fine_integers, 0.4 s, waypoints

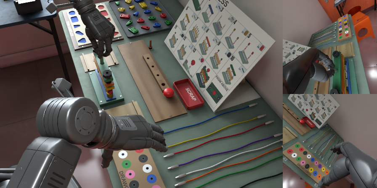R 439 -256 246, 0 0 -100, 97 25 0, 96, tips 15 -12 123, 21 106 124, 4 106 125, -13 107 122, -28 104 102. L 446 177 167, 0 -3 -100, -50 87 -2, 2, tips 15 -38 124, 23 -54 125, 6 -56 125, -10 -42 56, -22 -42 51. Camera 377 -574 784, 18 64 -74, 96 -28 -1
43861,-25570,24600,19269,24798,-45,9600,1496,-1202,12307,2111,10564,12424,395,10632,12533,-1255,10667,12163,-2815,10435,10223,44551,17690,16694,8084,-30249,372,245,1497,-3770,12405,2344,-5381,12529,633,-5649,12520,-1042,-4209,5613,-2191,-4176,5117

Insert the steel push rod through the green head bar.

43832,-25567,24609,19262,24794,-44,9600,1492,-1200,12307,2113,10562,12425,393,10631,12533,-1256,10665,12164,-2816,10434,10224,44528,17739,15075,8100,-30312,360,0,1619,-5001,11973,2209,-4712,12316,592,-4982,12226,-1017,-4199,5620,-2126,-4096,5176
